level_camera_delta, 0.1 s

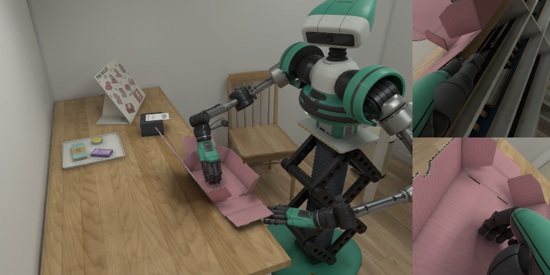R 9 738 1070, 0 100 0, 34 0 -94, 68, tips 15 7 125, 21 90 125, 4 89 125, -12 93 122, -27 91 108. L 251 818 839, -33 93 16, 82 37 -43, 29, tips 55 -104 74, 27 -143 97, 5 -153 102, -17 -144 98, -39 -123 85. Base. Camera 1605, -1 47 88, 100 2 0

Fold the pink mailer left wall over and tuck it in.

R499515504502500500506t500495500i500501500m500502501r500500500l499503499 L491476497501506501499t499500500m500500499r499499499l500500500 B500500500
